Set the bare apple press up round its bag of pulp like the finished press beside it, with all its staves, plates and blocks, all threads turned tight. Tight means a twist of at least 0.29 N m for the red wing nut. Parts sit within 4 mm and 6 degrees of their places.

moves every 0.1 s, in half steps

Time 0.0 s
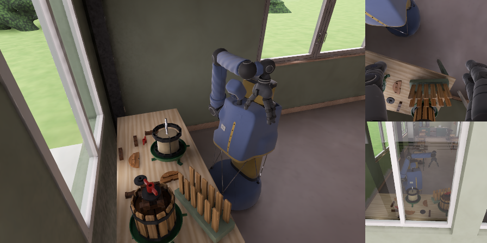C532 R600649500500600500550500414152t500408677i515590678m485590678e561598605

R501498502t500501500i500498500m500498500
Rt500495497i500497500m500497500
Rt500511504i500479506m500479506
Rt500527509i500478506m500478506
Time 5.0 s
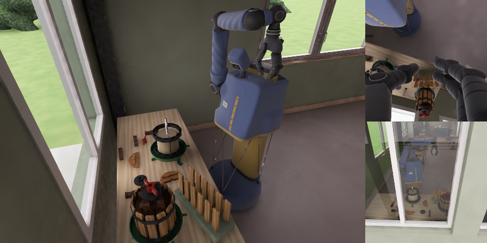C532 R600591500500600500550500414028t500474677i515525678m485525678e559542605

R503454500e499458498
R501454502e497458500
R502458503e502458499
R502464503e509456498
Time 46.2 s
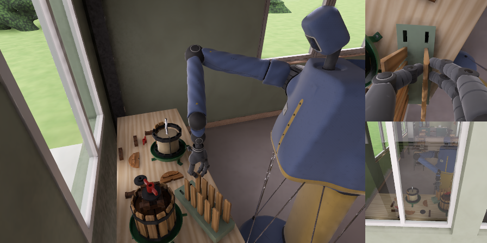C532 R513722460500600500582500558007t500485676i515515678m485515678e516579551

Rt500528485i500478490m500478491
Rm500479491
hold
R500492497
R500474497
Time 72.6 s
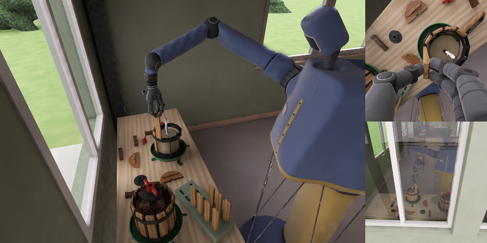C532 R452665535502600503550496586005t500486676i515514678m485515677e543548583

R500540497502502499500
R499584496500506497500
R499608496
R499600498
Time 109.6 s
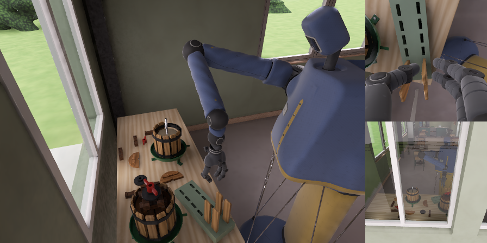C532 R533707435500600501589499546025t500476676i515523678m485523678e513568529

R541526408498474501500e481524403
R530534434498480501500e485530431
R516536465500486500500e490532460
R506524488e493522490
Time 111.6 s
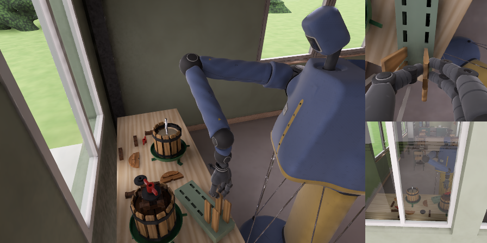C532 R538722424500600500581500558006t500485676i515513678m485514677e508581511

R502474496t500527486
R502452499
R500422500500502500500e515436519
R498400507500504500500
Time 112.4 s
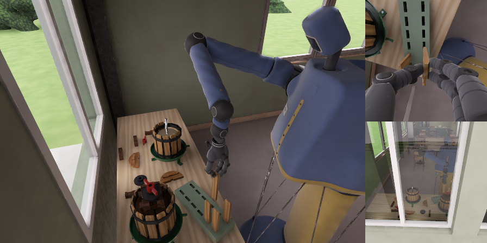C532 R533694437500600500586500550006t500486676i515513678m485514677e515560529

R465456595500512497500e539468616
R463458596502512499500e544468613
R463458596502512499500e549470609
R465458595502512499500
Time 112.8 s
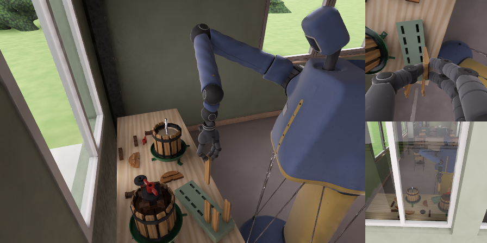C532 R525685458501600499590499543006t500486676i515513678m485514677e524553552

R465458595502512499500
R465458595502512499500
R462458595502512499500e561480592
R463458596503512500500e562478584
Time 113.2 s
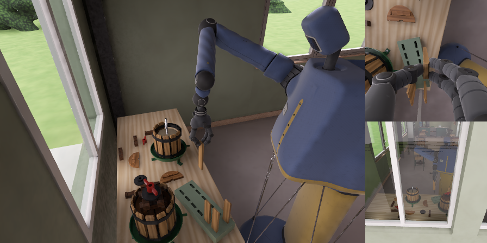C532 R517677478502600499594498535006t500486676i515513678m485514677e536549573

R465458595503512500500e563482578
R464456594502512499500e563488575
R462456595502512499500e564490570
R463458596503512500500e560494565
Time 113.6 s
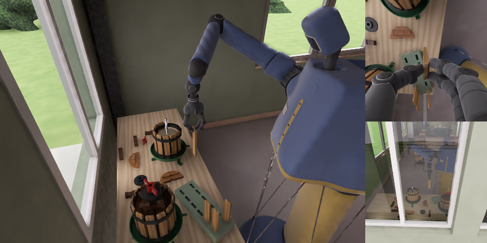C532 R509668499503600499596498527006t500486676i515513678m485514677e550545589

R465458595503512500500e558492556
R465458595502512499500e556492550
R462456595502512499500e554494547
R462456595503512500500e549494541
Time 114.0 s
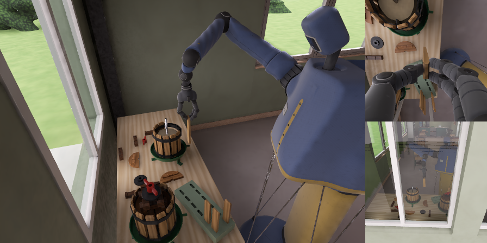C532 R501660520503600499598497518006t500486676i515513678m485514677e562543601

R465458595503512500500e546490533
R465458595503512500500e548466516
R463456596503512500500e543464510
R464458594503512500500e534480512
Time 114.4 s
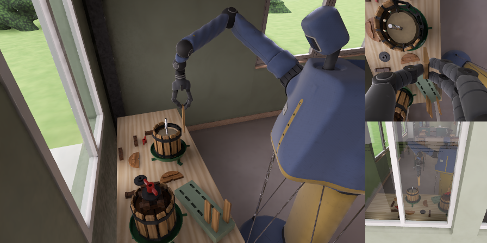C532 R493652540504600499599497510006t500486676i515513678m485514677e572538606

R465476592503512500500e521502517
R467500588503514500500e511514517
R478526557503512500500
R491540522503508500500
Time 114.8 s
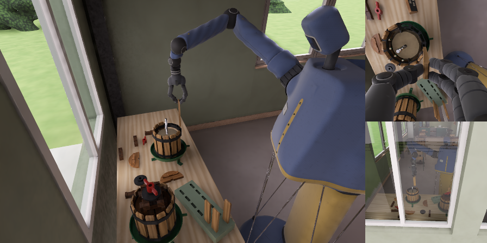C532 R487653556504600499600496501006t500486676i515513678m485514677e576539609

R500528500
R502508496m500480490
hold
hold
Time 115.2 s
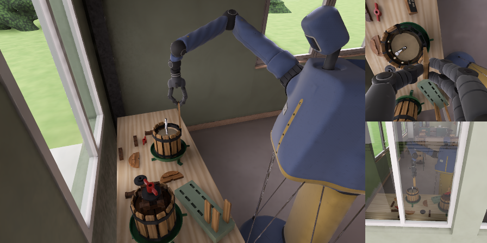C532 R487656556504600500600496500005t500486676i515513678m485514677e575541610

R500514497
R500532497
R500542497
R500538497
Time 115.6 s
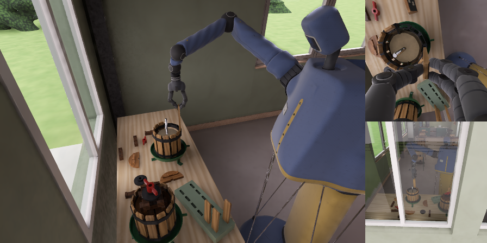C532 R487663556504600500600496500005t500486676i515513678m485514677e573544610

R503524498
hold
hold
hold
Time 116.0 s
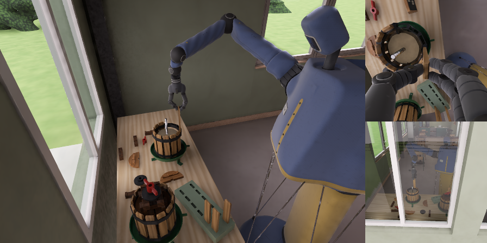C532 R487665556504600500600496500005t500486676i515513678m485514677e572546611

R502540496500504500500e490520503
R505582496501506502500e480542507
R506606498e475556510
R503598498e475558510
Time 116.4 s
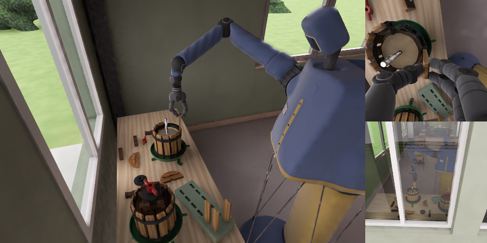C532 R487682556503600501600497497005t500486676i515513678m485514677e569552611

R503596498498500501500e475556507
R503592498e474560505
R503576498e481566512
R502560496e487572515
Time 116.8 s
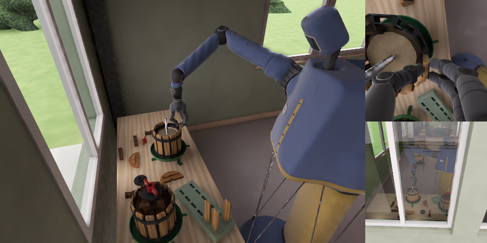C532 R487700556503600500600497497005t500486676i515513678m485514677e564564612

R503550498
R503540498
R503522498
hold
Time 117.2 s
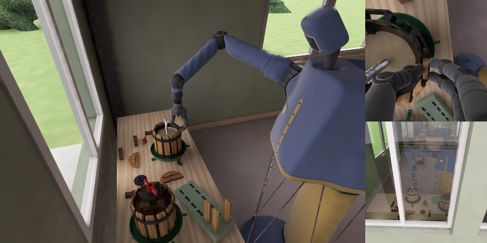C532 R487707556503600500600497497005t500486676i515513678m485514677e562572614

hold
R503496498t500519491i500483493m500484493
Rt500507497i500494498m500495498
R502494496t500499500i500501500m500501500
Rt500498500i500502500m500502500
R502494496t500498500i500503500m500503500
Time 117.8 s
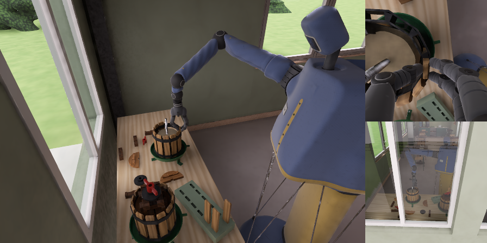C532 R487707556503600500600497497010t500483676i515515678m485516678e562572614

R502488496t500497500i500504500m500504500
R503470498t500493500i500507500m500506500
R502450493500498500500
R506432472500494500500
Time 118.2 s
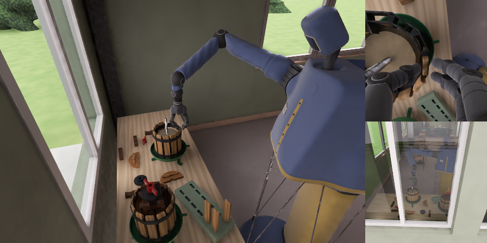C532 R487702556503600500600497498022t500477676i515521678m485521677e564569614

R513430447500488500500
R521454419500484500500e478470471
R526486399502486499500e461484462
R526504389500486500500m500501501e451498457
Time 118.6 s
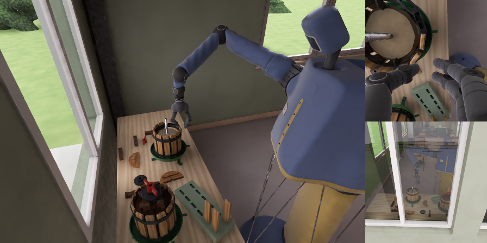C532 R491693541502600500600498507024t500476676i515523678m485522677e560563609

R526510389500486500500e450504458
R527512391497488500500e450504455
R529512390497488500500
R529512390498488501500
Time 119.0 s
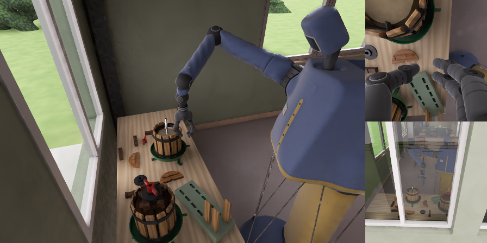C532 R496696518502600500599498517025t500475676i515523678m485523678e549562599

R529510390500488500500
R527510388500488500500e442510434
R527512391498486501500e445508431
R527512388498486501500e446510430
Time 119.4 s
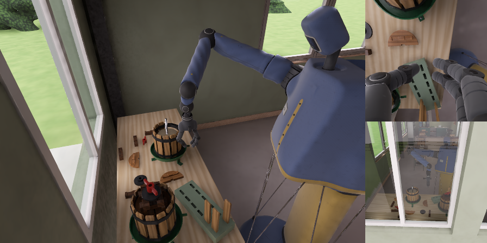C532 R502698496501600501597498526025t500475676i515523678m485523678e537563584

R529512390497488500500e448514426
R527512391499488498500e448514419
R527510391498488501500e451512417
R527510391498488501500
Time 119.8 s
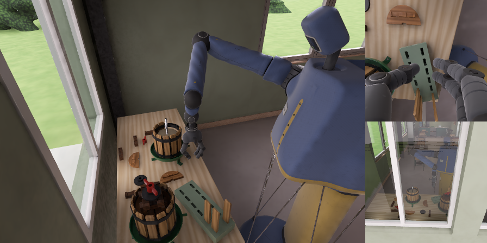C532 R507701473501600501594498534025t500475676i515523678m485523678e526565566

R529512390498486501500
R527512391500486500500
R527512391500488500500e462516401
R527510391498488501500e467514402
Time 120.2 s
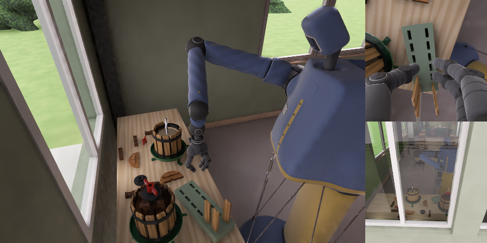C532 R513704451501600501590499543025t500475676i515523678m485523678e517568545

R529510390498488501500e471516404
R529512390498488501500e474520401
R526514389498488501500
R526518392498486501500
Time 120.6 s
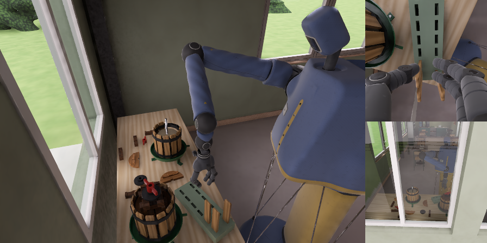C532 R518707428501600500586499551025t500475676i515523678m485523678e511571523

R524524401498486501500
R519534430500488500500
R511536461
R505524486498496501500
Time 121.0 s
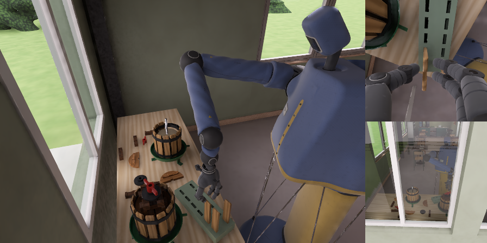C532 R522714413501600501582499557025t500475676i515523678m485523678e509577507

R503508498
R503498500
hold
hold
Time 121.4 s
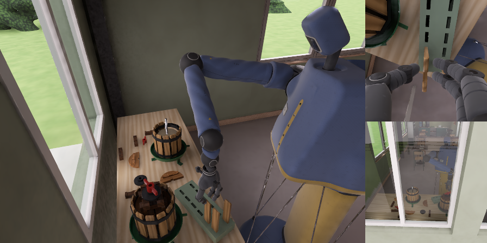C532 R522715412500600500581500558025t500475676i515523678m485523678e509579507

hold
R502512499t500504501i500495500m500494500e499506496
R500526500
R500532497t500505500i500495500m500494500
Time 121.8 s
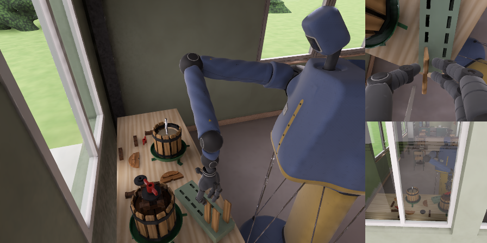C532 R522718412500600500581500558019t500478677i515519678m485520679e508580506

R500530497t500506500i500495500m500494500
R502518499t500506500i500495500m500494500
Rt500505500i500495500m500494500
Rt500501499i500499499m500498499
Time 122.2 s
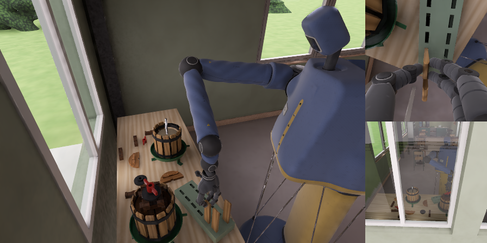C532 R522722412500600500581500558009t500483677i515515679m485514679e508583505

Rt500511495i500492497m500491496
Rt500522489i500484493m500484492
Rt500529485i500478490m500478490
hold
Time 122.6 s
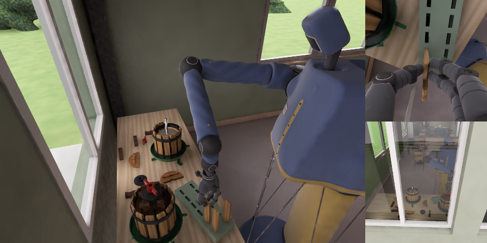C532 R522722412500600500581500558006t500485676i515514678m485513678e508583505

R502494499m500478490
R502476499
R502452499
R502422499
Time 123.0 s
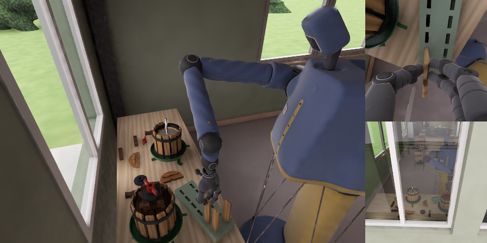C532 R522718413500600500581500558006t500485676i515514678m485513678e508580506

R501400502
R499388511500502500500e520420533
R495390526
R491400547502502499500
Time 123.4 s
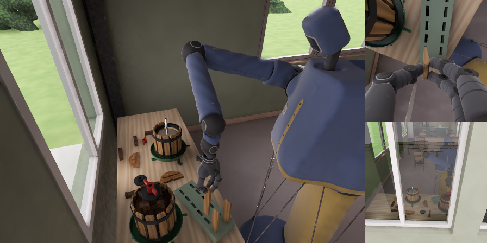C532 R521696415500600500582500557006t500485676i515514678m485513678e512564513

R484414568502502499500
R479432584502502499500
R478450595e531464602
R477462601502502499500e534470603
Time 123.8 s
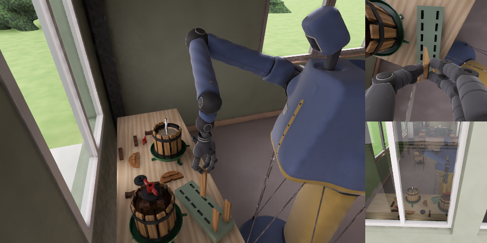C532 R517682432500600500583500556006t500485676i515514678m485513678e518554532

R476468604e535480604
R476468604502502499500e539482604
R476470604502502499500e543484598
R476470604e546484596
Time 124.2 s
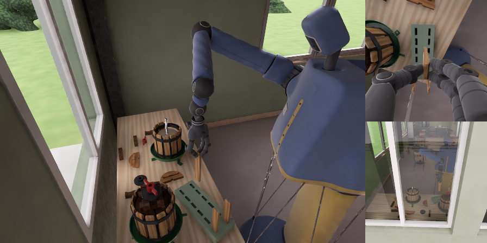C532 R512675454501600500583499555006t500485676i515514678m485513678e526549554

R475470602502502499500e549486593
R475470602e551488589
R476468604502502499500e554492587
R476468604e556492583
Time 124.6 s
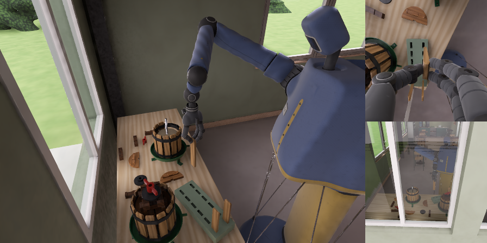C532 R506669477501600500584499554006t500485676i515514678m485513678e537546573

R476470604503502500500e556492576
R475468602e556490570
R475468602502502499500e558492566
R477470601502502499500e559490560
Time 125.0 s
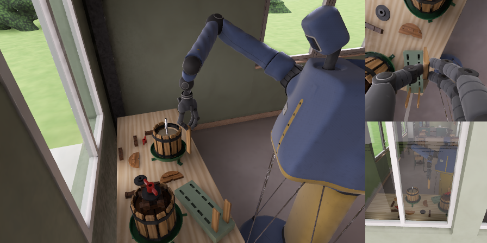C532 R501664499502600500585498553005t500485676i515514678m485513678e550544588

R476470604e564466544
R476468604503502500500e561464536
R478466603e556480540
R476468604e550496542
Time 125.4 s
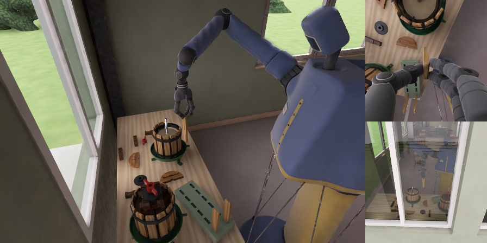C532 R496658521502600501585498552005t500485676i515514678m485513678e563538598

R475470605503502500500e546500540
R475470602e541502534
R475468602502502499500e538500529
R475468602502502499500e535500526
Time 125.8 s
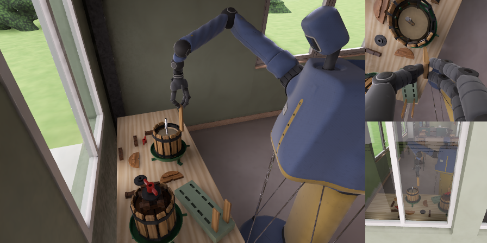C532 R490652543503600501586497551005t500485676i515514678m485513678e572538606

R477472601503502500500e530502522
R478490600e521510521
R480512589503502500500e510520520
R487532558e498526514
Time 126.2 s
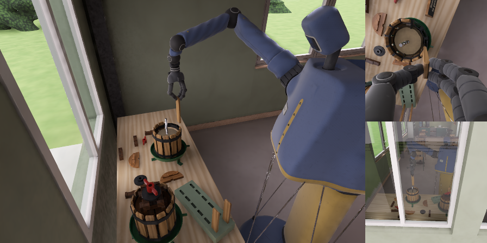C532 R485650564503600501586497550005t500485676i515514678m485513678e578539611

R494542525
R500528503
R502508496
hold
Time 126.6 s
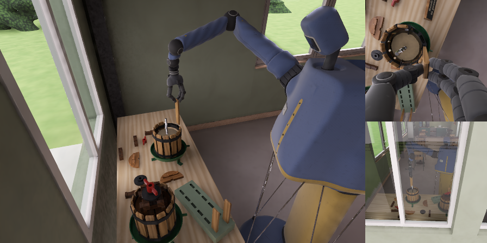C532 R484656568503600501587496550005t500485676i515514678m485513678e577542612

R504496495
hold
hold
R500512497
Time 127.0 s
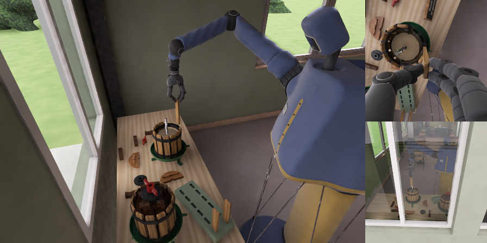C532 R484656568503600502587497550005t500485676i515514678m485513678e577543612

R502528496
R503538498
R503538498
R502522496
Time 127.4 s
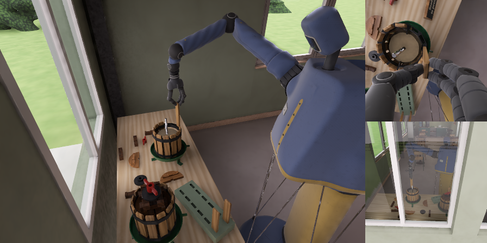C532 R484664568503600502587496550005t500485676i515514678m485513678e575546613

hold
hold
R503496498
hold
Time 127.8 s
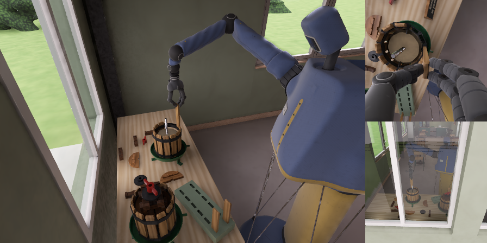C532 R484665568503600502587497550005t500485676i515514678m485513678e575547613

hold
R500540497500498500500e484518499
R500582497500496500500
R500604497t500526487i500478490
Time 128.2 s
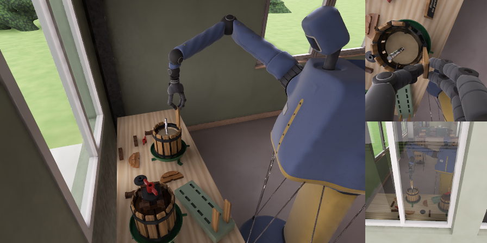C532 R484673568503600502586496551005t500485676i515514678m485513678e572550613

R502600499500498500500
R503596498e472554504
R505592496
R505578496e480564510
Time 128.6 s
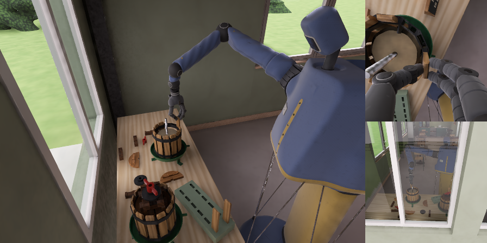C532 R484694568504600502585496552005t500485676i515514678m485513678e567561614

R502562496e487570515
R502550499e493556513
R503540498e493552510
R502520496
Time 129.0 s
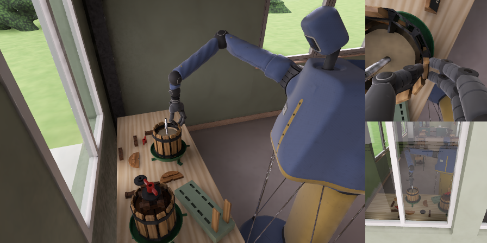C532 R484706568504600502585496552005t500485676i515514678m485513678e565572616

R502504496
hold
R502502499
Rt500520491i500483493m500483493
R502500499t500507497i500494498m500494498
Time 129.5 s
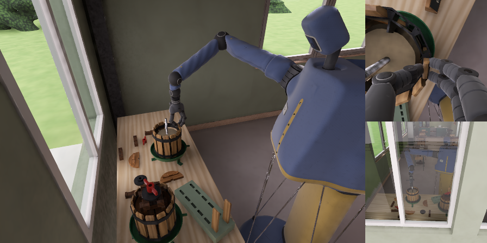C532 R484707568503600502585496552006t500485676i515514678m485513678e565573617

R503498498t500499500i500501500m500501500
Rt500498500i500502500m500502500
Rt500497500i500503500m500503500
R500496497t500496500i500504500m500504500
R500488497t500492500i500507500m500508500
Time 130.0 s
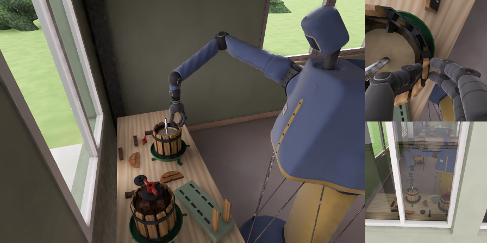C532 R484707568504600502585496552013t500481676i515517678m485517678e565574617

R502468496t500495500
R504448495t500497500m500504500
R508422484
R513410465
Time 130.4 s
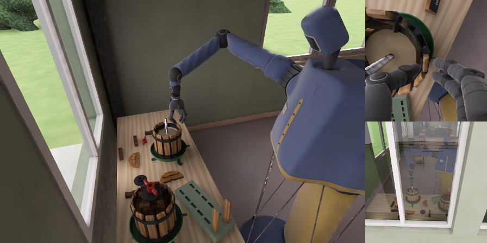C532 R484698567503600501585497552024t500476676i515523678m485523678e568569617

R526428435500498500500e500464487
R536460409e484478479
R542488394e476490478
R543504391
